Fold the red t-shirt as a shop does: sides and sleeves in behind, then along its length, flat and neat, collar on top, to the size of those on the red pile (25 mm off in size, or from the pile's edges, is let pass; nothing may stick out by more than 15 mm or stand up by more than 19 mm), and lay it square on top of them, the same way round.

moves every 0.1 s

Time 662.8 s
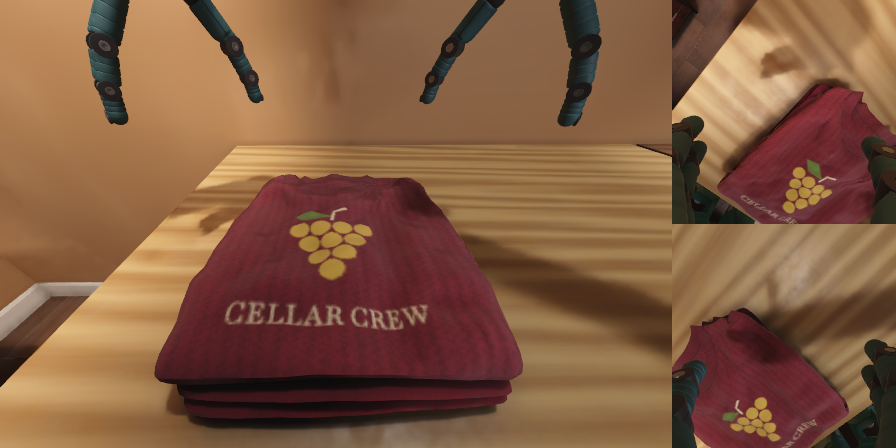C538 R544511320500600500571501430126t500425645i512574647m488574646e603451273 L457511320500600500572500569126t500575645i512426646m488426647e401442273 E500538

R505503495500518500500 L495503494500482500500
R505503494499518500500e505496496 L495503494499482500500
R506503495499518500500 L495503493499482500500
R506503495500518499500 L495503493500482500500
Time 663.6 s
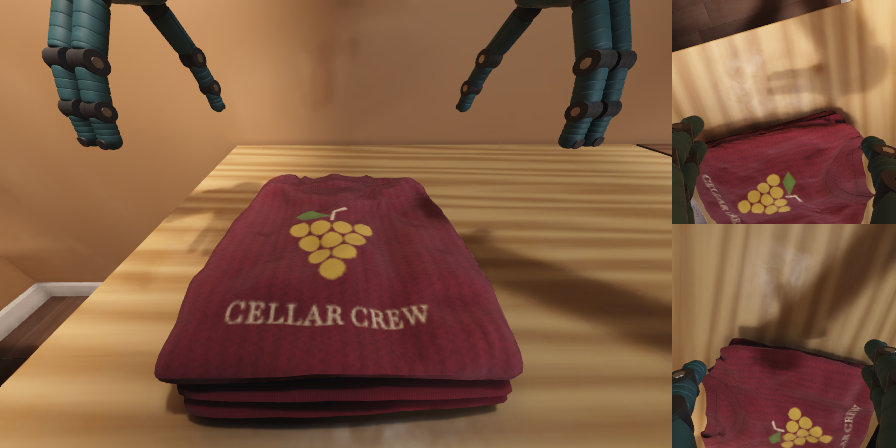C538 R548513315500600500524500403126t500425645i512574647m488574646e608449269 L453513314500600500525500597126t500575645i512426646m488426647e395441269 E500538

R506504495500518500500 L495504492500482500500
R505504495500518500500 L495503492500482500500
R505504495500518500500 L494503493500482500500
R505504495500518500500 L494504493500482500500
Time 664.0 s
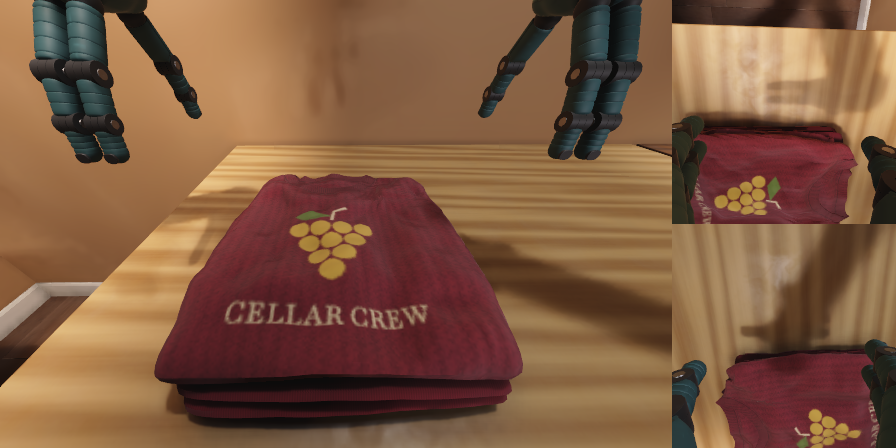C538 R551515313500600500496500400126t500425645i512574647m488574646e610449267 L450515311500600500497500600126t500575645i512426646m488426647e393440267 E500538

R505504495500518500500 L494504493500482500500
R506504496500518500500 L495504492500482500500
R506504496500518500500 L495505492500482500500
R506505496500518500500 L494505492500482500500
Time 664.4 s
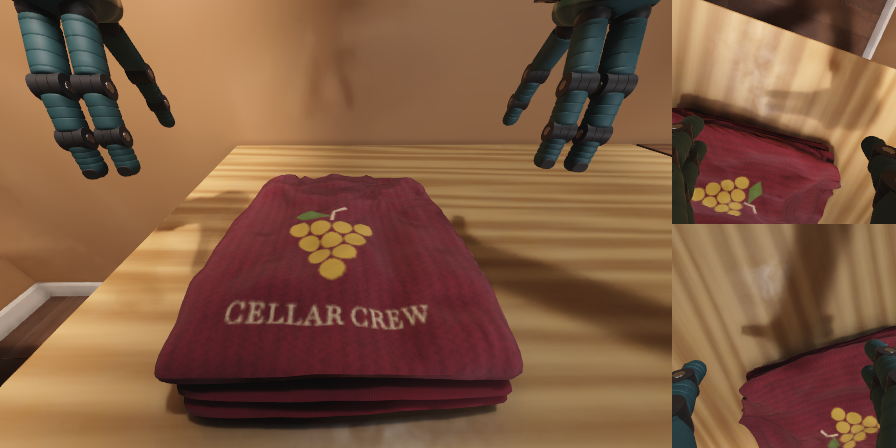C538 R553517311500600500469500405126t500425645i512574647m488574646e612450265 L448517307500600500470500595126t500575645i512426646m488426647e390440265 E500538

R505506496500518500500 L494505492500482500500
R505506495500518500500 L495506491499482500500e496497495
R506506495500518500500 L494506491499482500500
R506506496500518500500 L495505492500482500500
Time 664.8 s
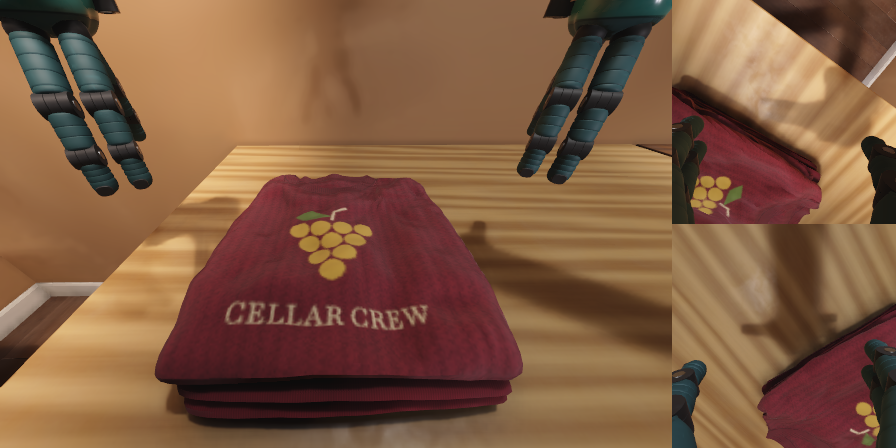C538 R556519309500600501444500417126t500425645i512574647m488574646e615450263 L446519304500600500445500584126t500575645i512426646m488426647e388439262 E500538

R506507496499518500500e503498497 L495507491500482500500
R505506496500518500500 L494507491500482500500
R505506496500518500500 L494506491500482500500
R506507496500518500500 L495506491500482500500
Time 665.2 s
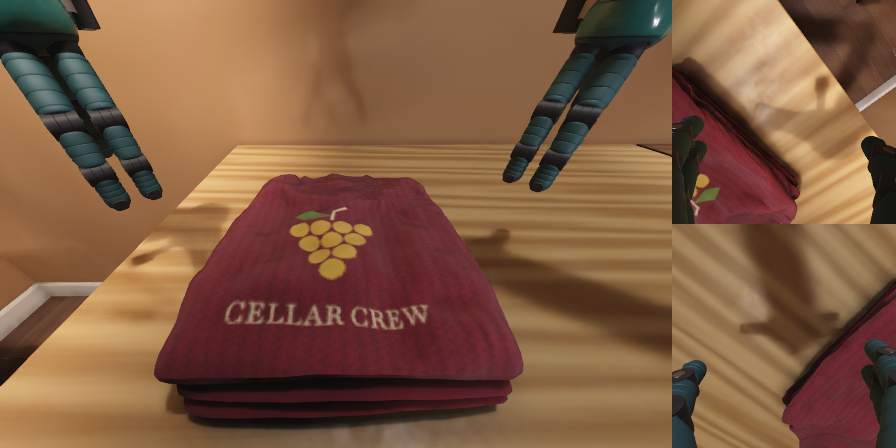C538 R558522307500600500423500436126t500425645i512574647m488574646e616450261 L443522300500600500424500565126t500575645i512426646m488426647e385440260 E500538

R506507496500518500500 L494507491500482500500
R505507496500518500500 L494508491500482500500
R505508496500518500500 L495508490500482500500
R506508496500518500500 L495508490500482500500
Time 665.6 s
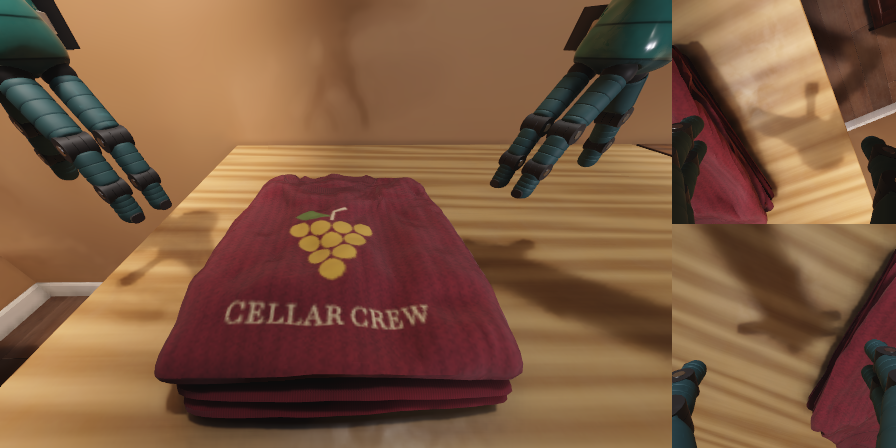C538 R560526305500600500409500459126t500425645i512574647m488574646e618451260 L441525295500600500409500542126t500575645i512426646m488426647e383440258 E500538

R507508496500518500500 L494508490500482500500e495499494
R506508496500518500500 L494508491500482500500e495499494
R505508497500517500500 L495507491500483500500e496500495
R505507497500515500500 L495507491500484500500
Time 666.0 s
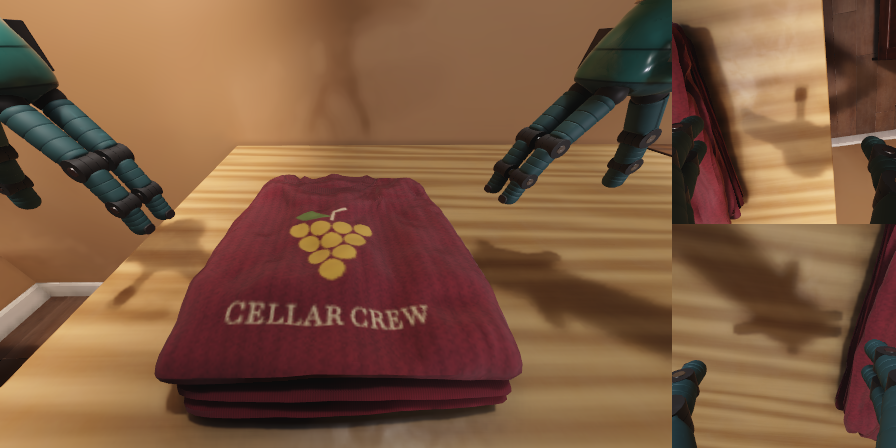C538 R563529304500600500401500486126t500425645i512574647m488574646e620452258 L438529291500600500401500516126t500575645i512426646m488426647e381441255 E500538

R504506497500512500500 L496506493500487500500
R503504498500510500500 L497505494500490500500
R502503499500506500500 L498503497500494500500
R501501500
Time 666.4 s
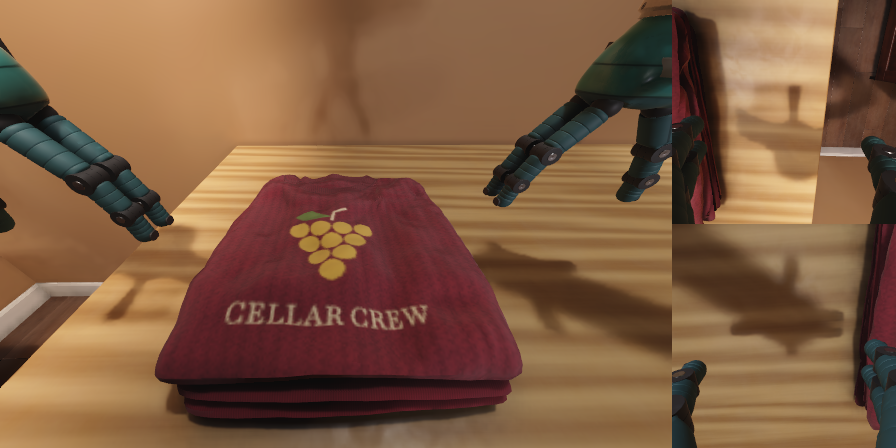C538 R564531303500600500400500500126t500425645i512574647m488574646e621453257 L437531289500600500400500501126t500575645i512426646m488426647e379441254 E500538

hold
hold
R499504499 L501504500
R497509498 L502509501
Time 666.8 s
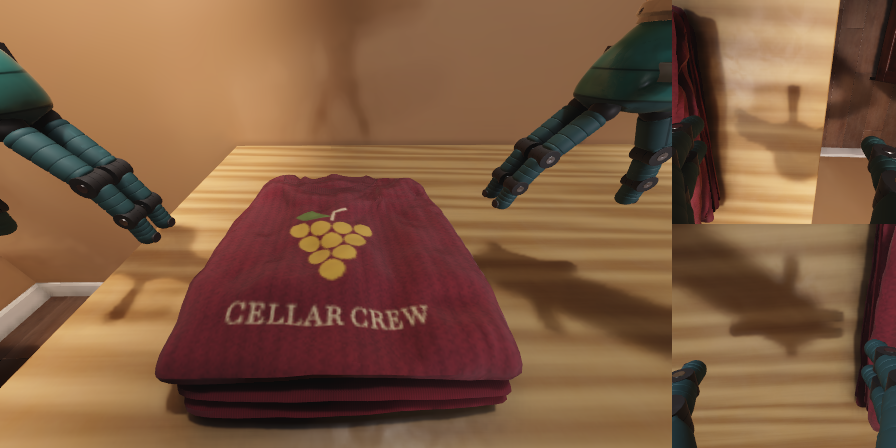C538 R564532303500600500400500500126t500425645i512574647m488574646e621453257 L437532289500600500400500501126t500575645i512426646m488426647e379442254 E500538

R497514498 L503514502
R497517498 L503517502
R496519498 L503519502
R495520498 L504520501
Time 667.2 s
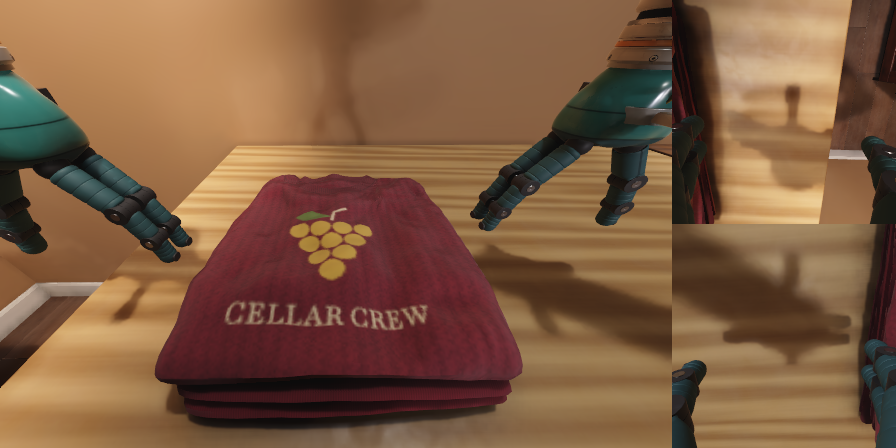C538 R563540302500600500400500500126t500425645i512574647m488574646e620457259 L438540290500600500400500501126t500575645i512426646m488426647e381446258 E500538

R496520499 L504519501
R497518499e495506506 L503517500
R498515499 L503515500
R498510500 L502511500500500499500e504503505
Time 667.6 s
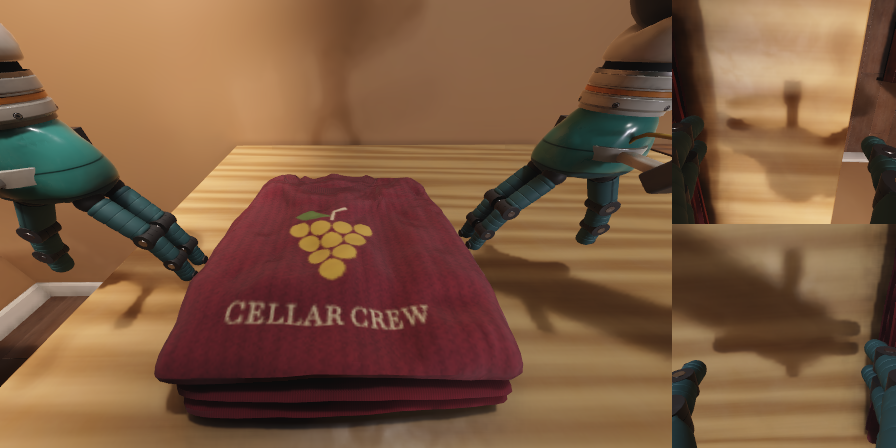C538 R561547301500600500400500500126t500425645i512574647m488574646e618460261 L440547290500600500400500501126t500575645i512426646m488426647e383450261 E500538

R499506500 L501506499
hold
R500500500 L500500500
hold
R499500500
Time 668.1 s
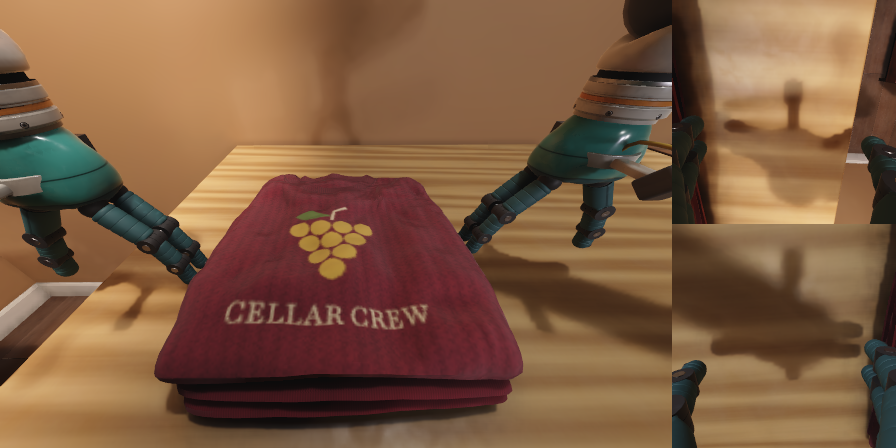C538 R561548302500600500400500500126t500425645i512574647m488574646e618460261 L440548290500600500400500501126t500575645i512426646m488426647e384450262 E500538

R497500500 L503500500
R495500500 L505500500
R494500500 L506500500
R493500501 L506500500
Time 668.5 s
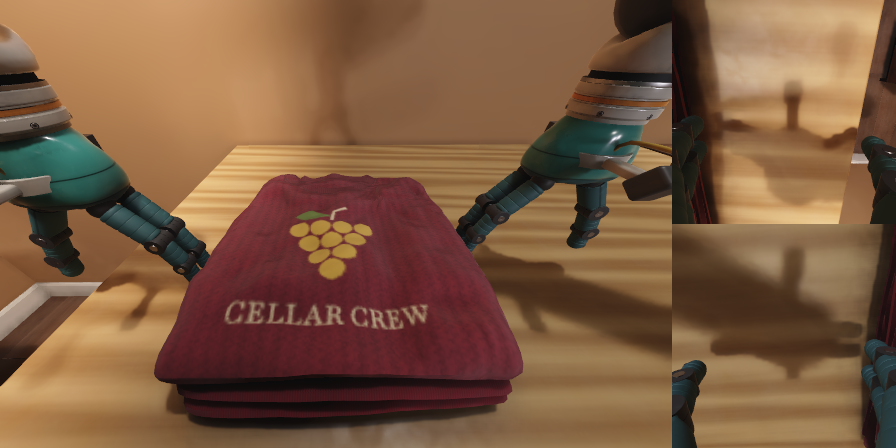C538 R559548301500600500400500500126t500425645i512574647m488574646e617461262 L442548290500600500400500501126t500575645i512426646m488426647e385450263 E500538

R493500501 L506500500
R493500500 L506500500
R494500500 L506499500
R494500500 L506499500
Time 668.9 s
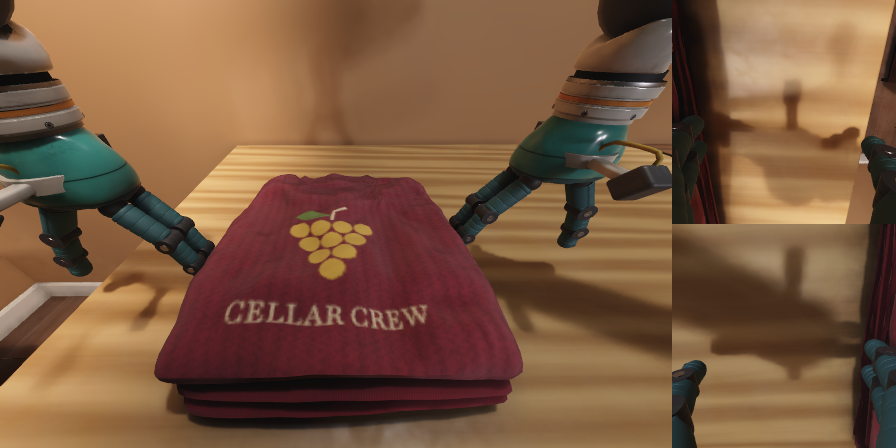C538 R556548302500600500400500500126t500425645i512574647m488574646e615461264 L445548290500600500400500501126t500575645i512426646m488426647e386450265 E500538

L504500500
hold
hold
hold
R506500500 L494500500
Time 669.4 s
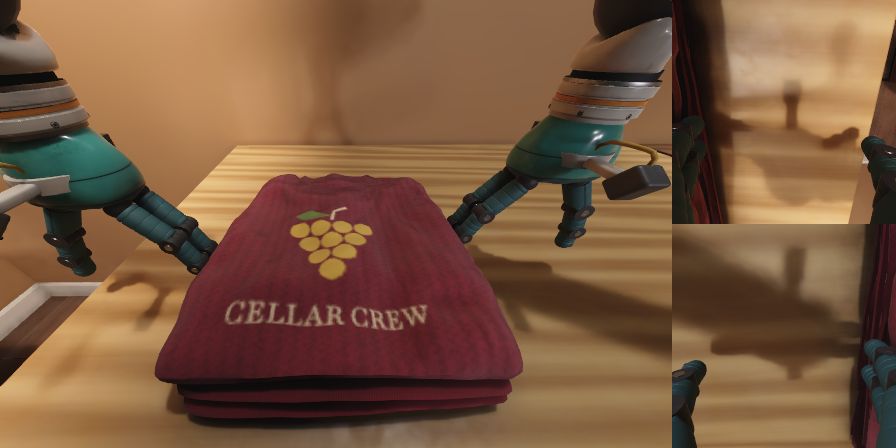C538 R556548302500600500400500500126t500425645i512574647m488574646e615462265 L445548290500600500400500501126t500575645i512426646m488426647e387450265 E500538

R512500500 L489500500
R514500499 L487500500
R513500499 L488500500
R508500500 L492500500
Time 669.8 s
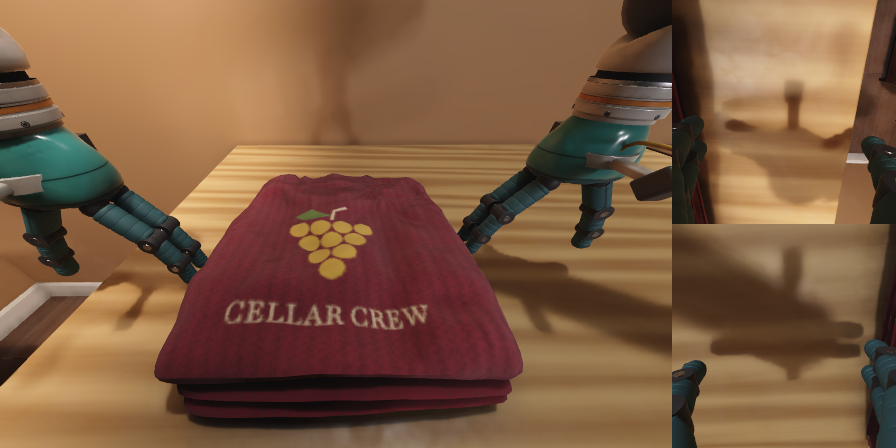C538 R561548301500600500400500500126t500425645i512574647m488574646e618461262 L440548290500600500400500501126t500575645i512426646m488426647e383450262 E500538

hold
hold
R500500500
R500500501
R499499508 L501499497
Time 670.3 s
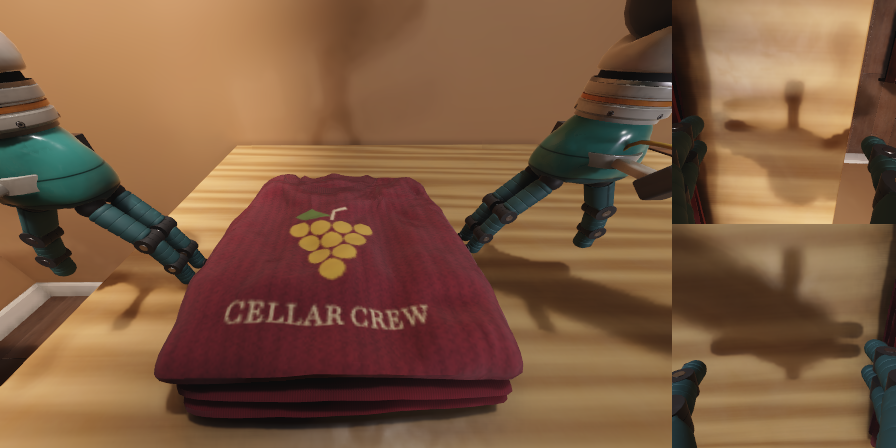C538 R561548302500600500400500500126t500425645i512574647m488574646e618461261 L439548290500600500400500501126t500575645i512426646m488426647e383450261 E500538

R498498517 L502498493
R498497521 L502498492
R498497519 L503498493
R495499512 L505499495
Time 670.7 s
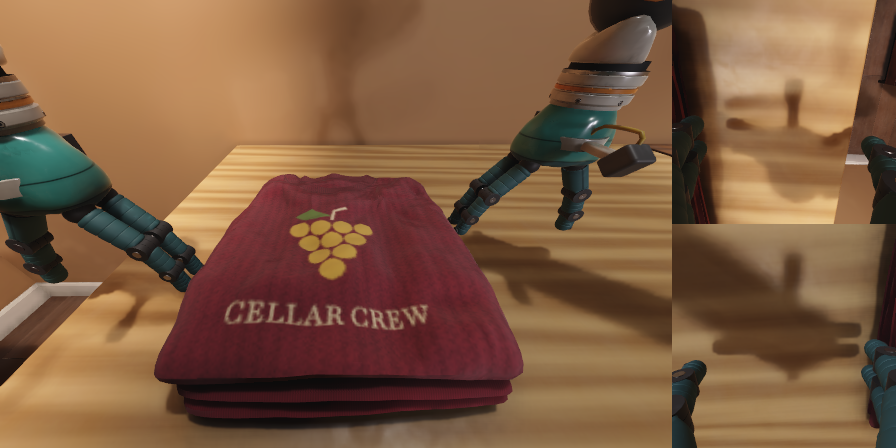C538 R560547310500600500400500500126t500425645i512574647m488574646e615462265 L441547286500600500400500501126t500575645i512426646m488426647e382450261 E500538

R491500504 L507500498
R490500500 L508500500
R490500500 L508500500
R490501500 L508500500
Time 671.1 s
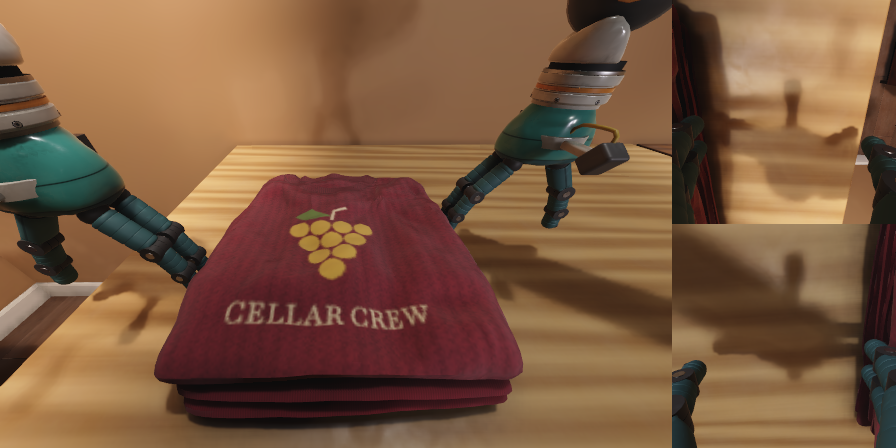C538 R556547311500600500400500500126t500425645i512574647m488574646e612463267 L444547286500600500400500501126t500575645i512426646m488426647e384450263 E500538

R490501500 L508501500
R490500500 L507501500
R490500500 L507500500e507498506
L505500500
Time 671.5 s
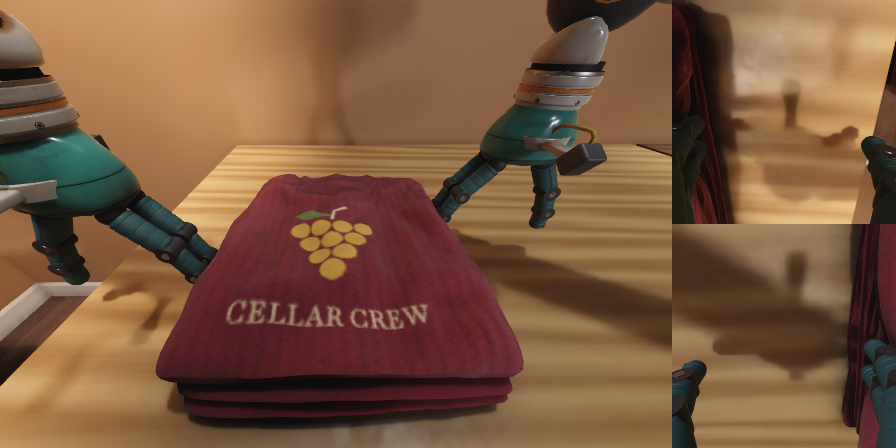C538 R552547311500600500400500500126t500425645i512574647m488574646e610463269 L447547286500600500400500501126t500575645i512426646m488426647e387450265 E500538

hold
R500500500
R501500500 L499500500
R509500500e503495497 L492500500
R517499500 L486499500
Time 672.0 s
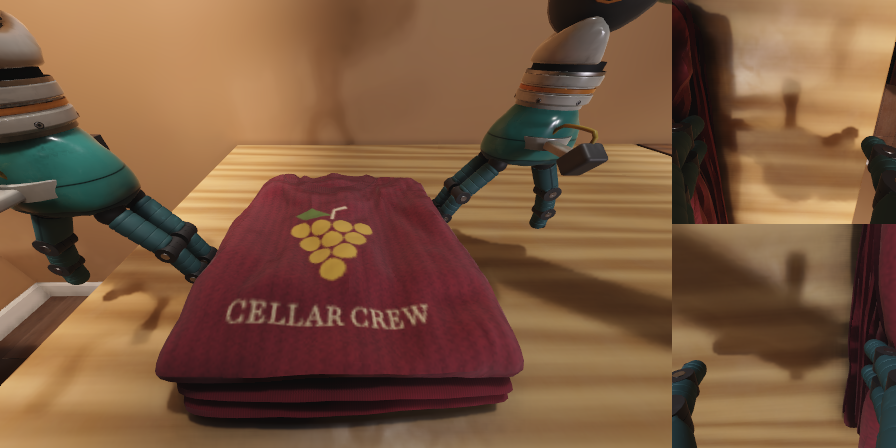C538 R553547311500600500400500500126t500425645i512574647m488574646e610462269 L446547286500600500400500501126t500575645i512426646m488426647e386450265 E500538

R521498500 L483498500
R520499499 L484499500
R512499500 L490500500
R504500500 L497500500
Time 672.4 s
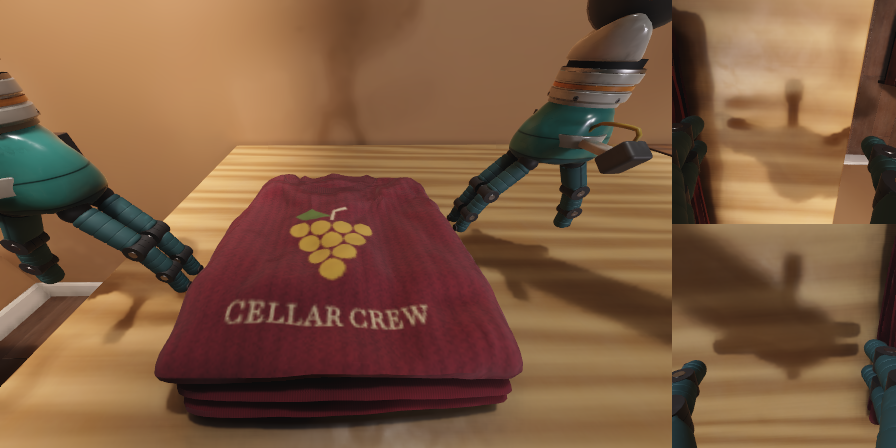C538 R561547311499600500400499500126t500425645i512574647m488574646e614461265 L440547286501600500400501501126t500575645i512426646m488426647e382449260 E500538

hold
hold
R500500508 L501500508
R499500516 L501500515
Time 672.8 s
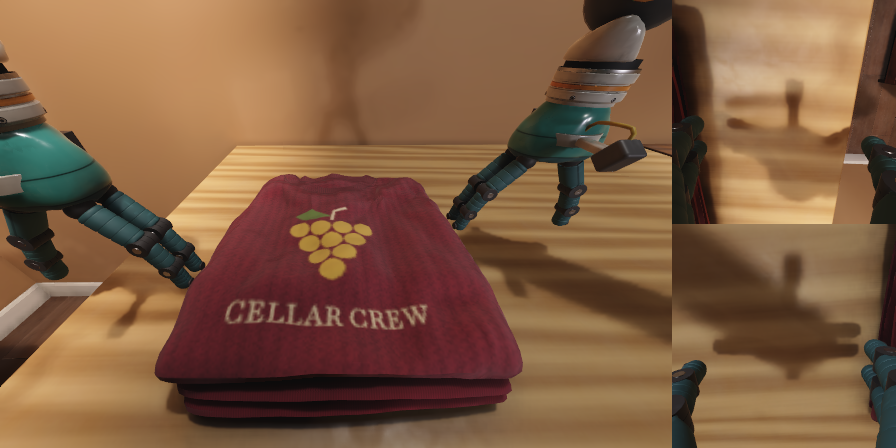C538 R561547313500600500400500500126t500425645i512574647m488574646e614461266 L440547288500600500400500501126t500575645i512426646m488426647e382449261 E500538

R499501520 L501501518
R499501521 L501501518
R500500520 L501500517
R499500518 L501500516
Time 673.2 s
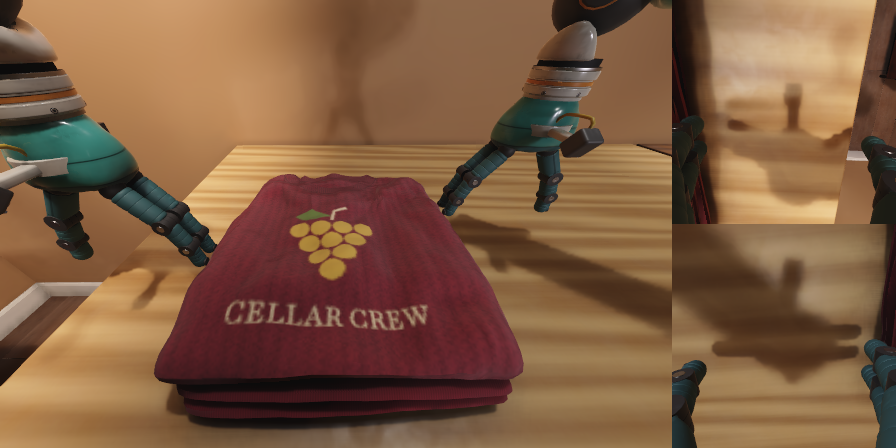C538 R561547322500600500400500500126t500425645i512574647m488574646e609463269 L441547296500600500400500501126t500575645i512426646m488426647e385450263 E500538

R496500511 L503501510
R491500504 L506501503
R489500501 L508500500
R489501500 L508500500
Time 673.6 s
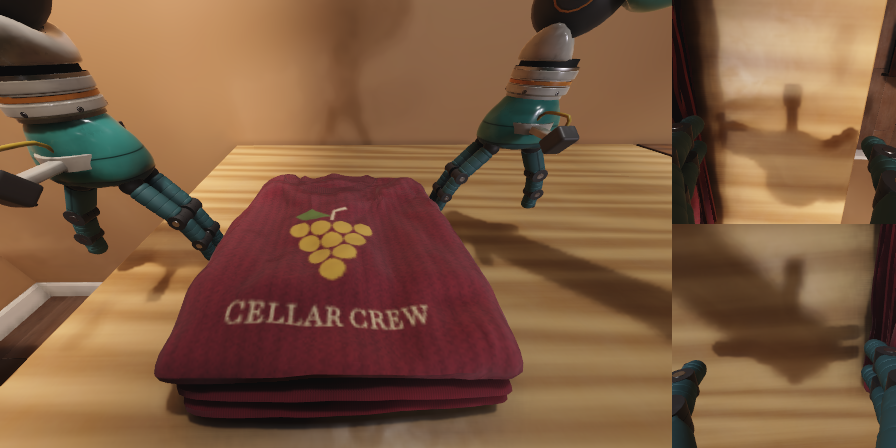C538 R557547324500600500400500500126t500425645i512574647m488574646e606464272 L443547298500600500400500501126t500575645i512426646m488426647e387451266 E500538

R490500500 L507500500
R490500500 L507500500e507497505
R489500500 L508500499e507497505
R490501500 L507500500
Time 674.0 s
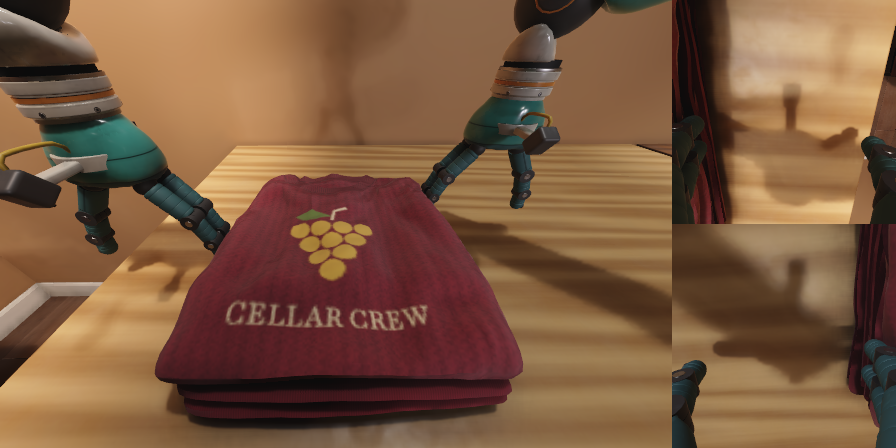C538 R552547324500600500400500500126t500425645i512574647m488574646e604465273 L446547298500600500400500501126t500575645i512426646m488426647e390450268 E500538

R494501500 L504501500
hold
hold
R501500500 L499500499
R509499500 L493499500
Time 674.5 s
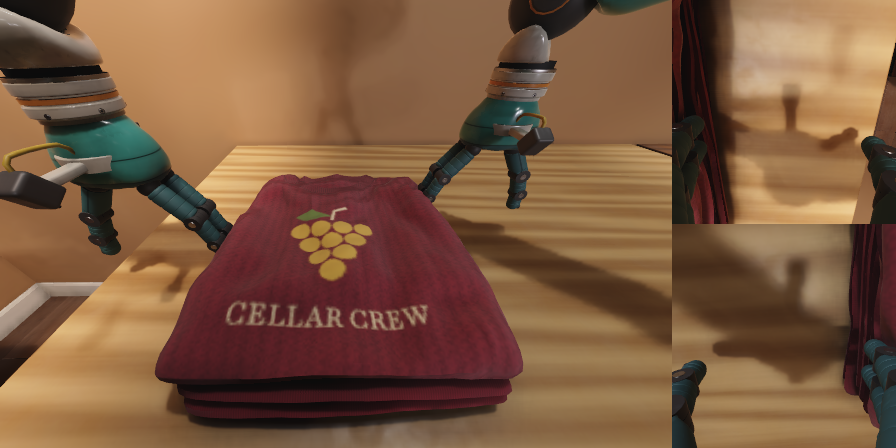C538 R552547324500600500400500500126t500425645i512574647m488574646e603465274 L446547298500600500400500501126t500575645i512426646m488426647e390451268 E500538

R518499500 L487499500
R522499499 L484499500
R521499499 L485499500
R513499500 L491499500
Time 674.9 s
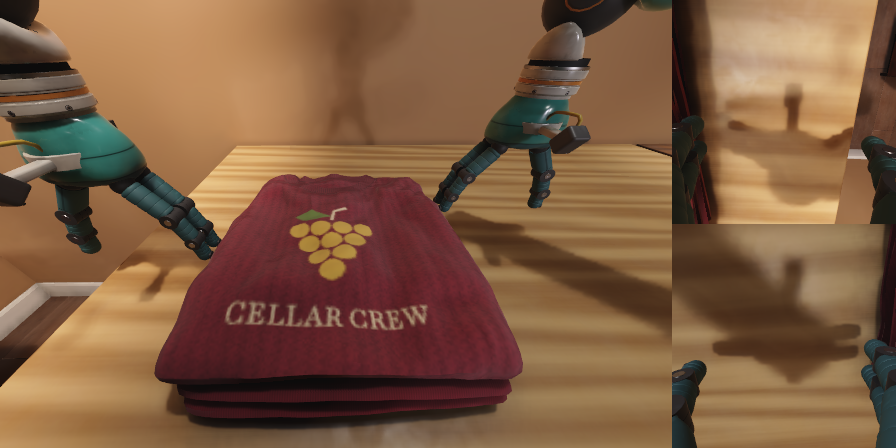C538 R561547323500600500400500500126t500425645i512574647m488574646e608464271 L440547298500600500400500501126t500575645i512426646m488426647e386450265 E500538

hold
R501500500
hold
R500500498 L500500499
R500500490 L500500492
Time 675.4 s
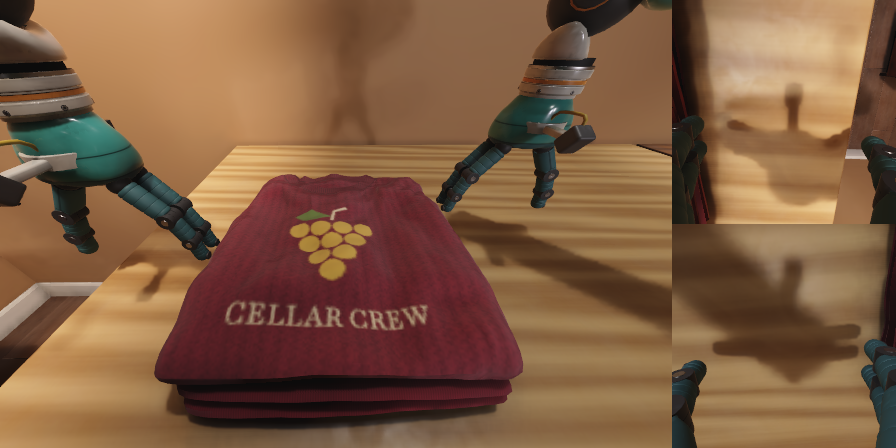C538 R561547323500600500400500500126t500425645i512574647m488574646e608464270 L440547297500600500400500501126t500575645i512426646m488426647e386450264 E500538

R500500480 L500500485
R499500475 L500500481
R499500475 L500500481
R499501475e509493492 L500501481
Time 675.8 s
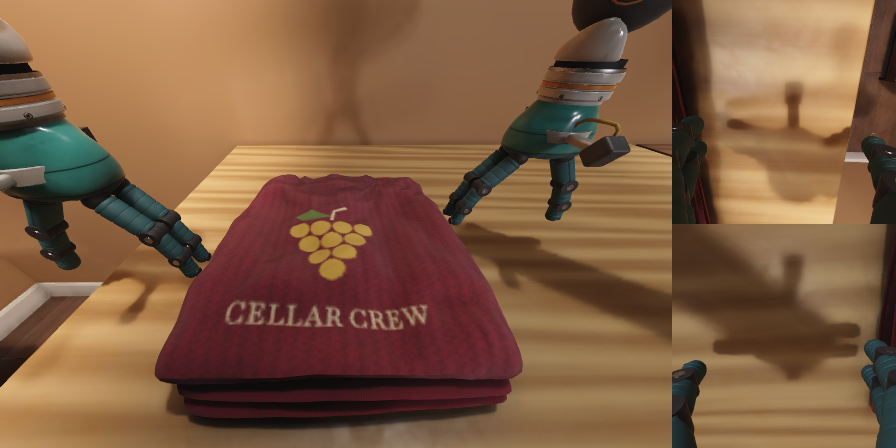C538 R561547314500600500400500500126t500425645i512574647m488574646e613463266 L440547290500600500400500501126t500575645i512426646m488426647e383450262 E500538

R499501475 L500501481
R499500475 L500500481
R499500475 L500500481e498497496
R499500475 L500500481
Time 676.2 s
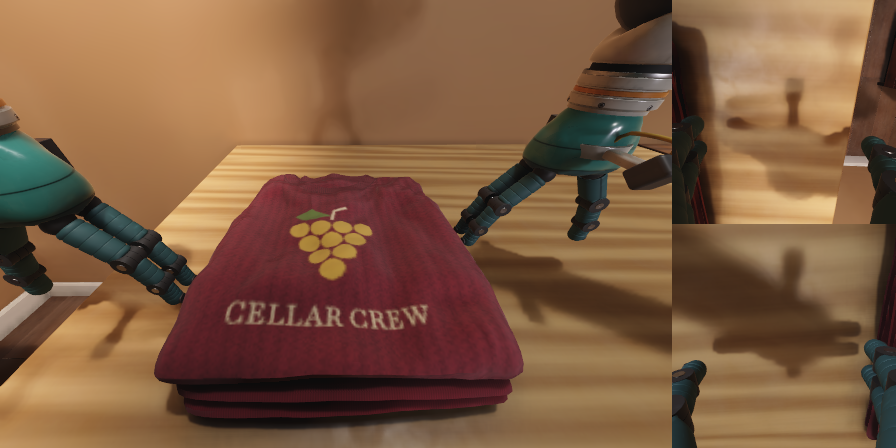C538 R561547303500600500400500500126t500425645i512574647m488574646e617460262 L440547282500600500400500501126t500575645i512426646m488426647e381449259 E500538

R499500477 L501500483
R496501486 L504500489
R492501495 L507500496
R490501500 L509501500
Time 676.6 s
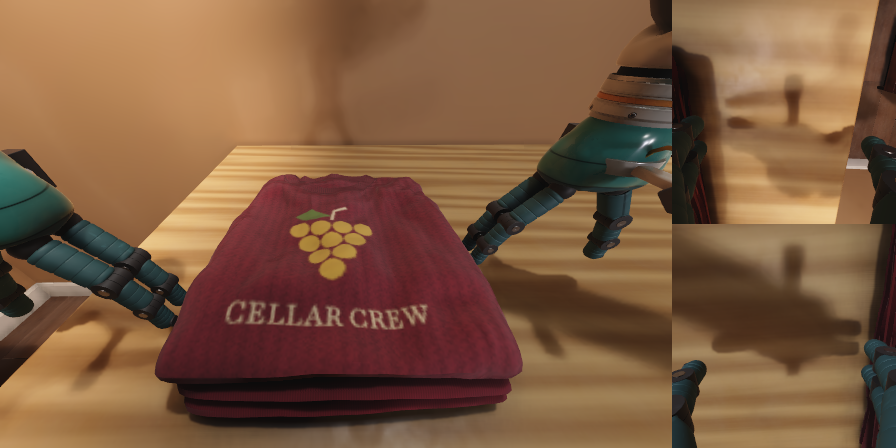C538 R559547296500600500400500500126t500425645i512574647m488574646e619460260 L442547277500600500400500501126t500575645i512426646m488426647e381449259 E500538

R489500501 L508501500
R489500501 L508500500
R490500501 L508500500e503508505
R491500501 L509501500e499518502
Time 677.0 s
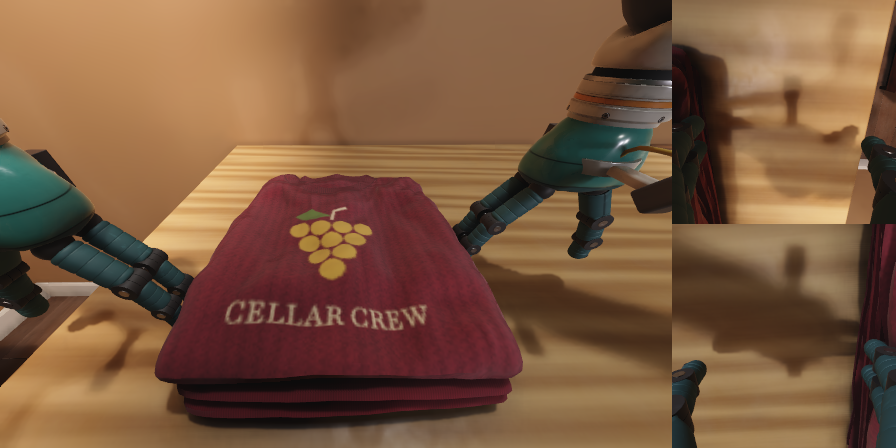C538 R554547296500600500400500500126t500425645i512574647m488574646e616461263 L445547277500600500400500501126t500575645i512426646m488426647e383451262 E500538

R491500500 L508501500e496523499
R494499500 Le497515498
L501500500
hold
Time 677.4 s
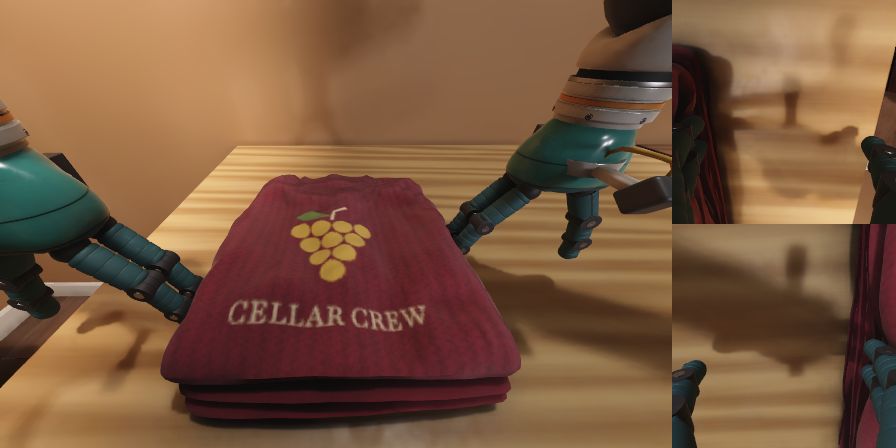C538 R552547296500600500400500500126t500425645i512574647m488574646e615462265 L448548277500600500400500501126t500575645i512426646m488426647e382458261 E500538

R501500500 L499500500
R508500500 L493500500
R517499500 L486499500
R521499500 L482499500
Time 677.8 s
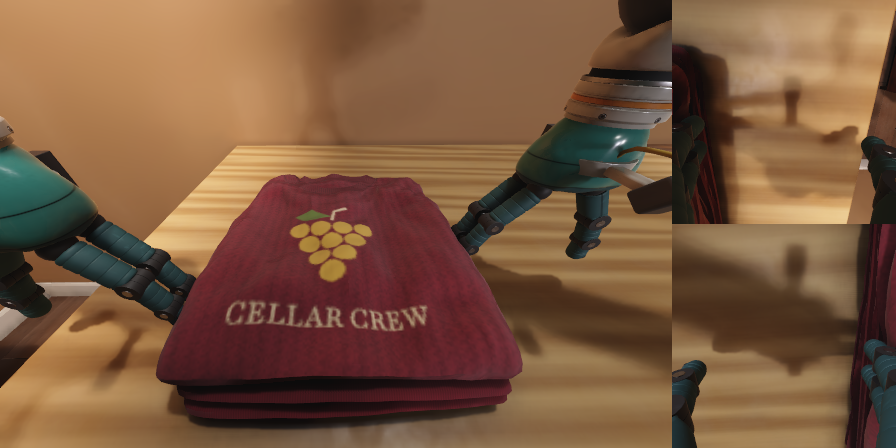C538 R555547296500600500400500500126t500425645i512574647m488574646e617461262 L445547277500600500400500501126t500575645i512426646m488426647e380457259 E500538

R520499499 L483499500
R513499499 L490499500
L497500500
hold
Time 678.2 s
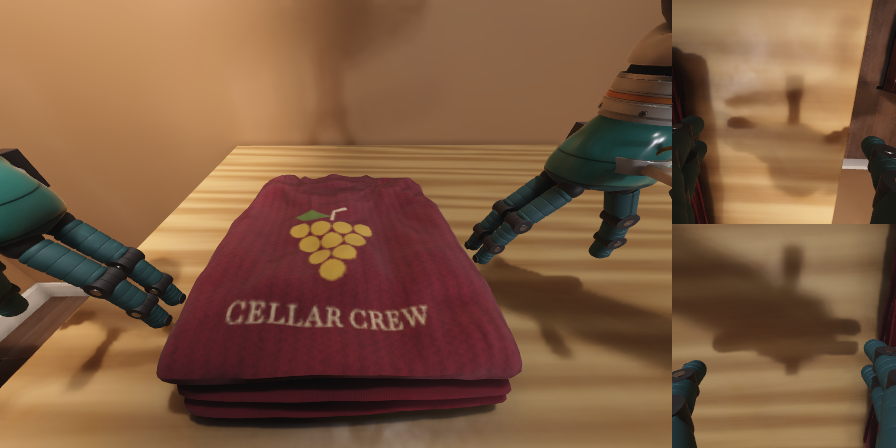C538 R561547296499600500400499500126t500425645i512574647m488574646e620460259 L440547277500600500400500501126t500575645i512426646m488426647e377456255 E500538

hold
R499500489 L500500491
R499501478 L500500482
R499501474 L501500478
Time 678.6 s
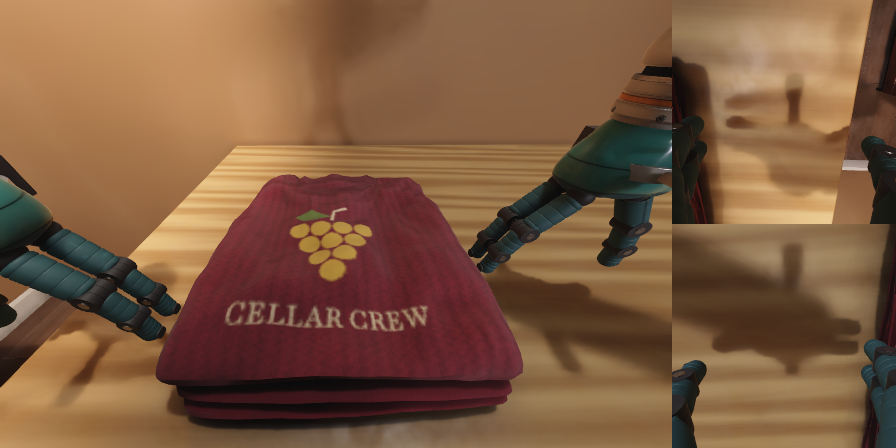C538 R561547291500600500400500500126t500425645i512574647m488574646e621460257 L440547273500600500400500501126t500575645i512426646m488426647e376456254 E500538

R498500476e504496495 L502501479e495508494
R495500485 L504501487e495519495
R492500495 L507500496e496526497
R490501500 L508500500e499527499
